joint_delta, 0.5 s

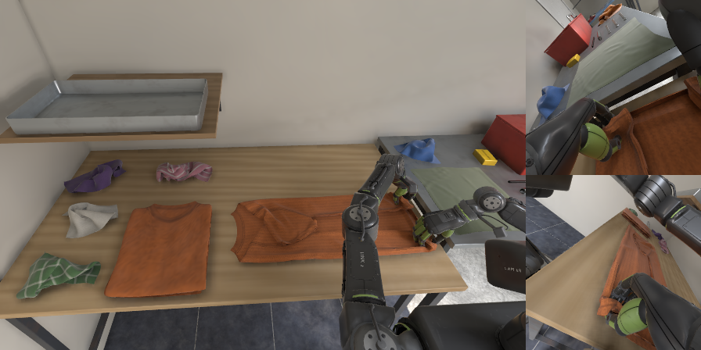R joints 70 56 -63 111 107 -72 -37, 404 -148 15, 0 5 -100, 3 100 5, 13, tips 16 36 122, 21 63 124, 4 66 124, -12 65 122, -27 66 109. L joints 89 -11 -79 31 100 -65 -40, 596 -138 15, 2 2 -100, -24 97 1, 14, tips 16 -36 122, 21 -64 124, 4 -67 124, -13 -64 122, -28 -66 109. Torso joints 235. Base. Camera -123 436 777, 76 -5 -65, -6 -100 1

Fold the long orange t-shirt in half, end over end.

R500491496502491503510487t502524490i499487497m500493498r500497500l500497500 L495522498537495504516486t502478491i499514496m500510498r500505500l500503500
